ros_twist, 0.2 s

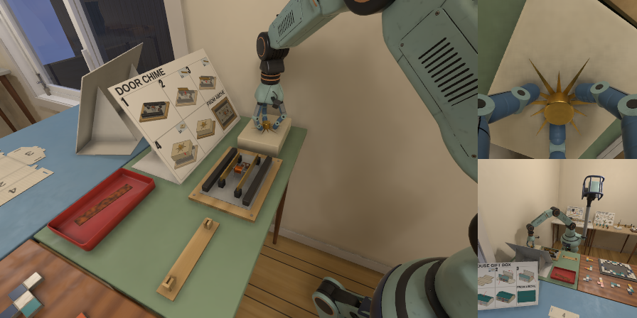R 523 -235 861, -1 1 -100, 94 34 0, 42, tips 0 -29 147, 25 14 147, -25 15 146. Base. Camera 133 328 1255, 53 -56 -63, -74 -68 -2

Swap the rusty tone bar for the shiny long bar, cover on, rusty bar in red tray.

twist: {linear: {x: 0.000, y: 0.000, z: -0.005}, angular: {x: 0.00, y: 0.00, z: 0.00}}
gripper: {position: 0.032}
thumb: {thumb_x: 0.000, thumb_y: 0.030, thumb_z: 0.000}
index: {index_x: -0.018, index_y: -0.011, index_z: 0.000}
middle: {middle_x: 0.022, middle_y: -0.011, middle_z: 0.000}
cmd_vel: {linear: {x: 0.000, y: 0.000}, angular: {z: 0.00}}
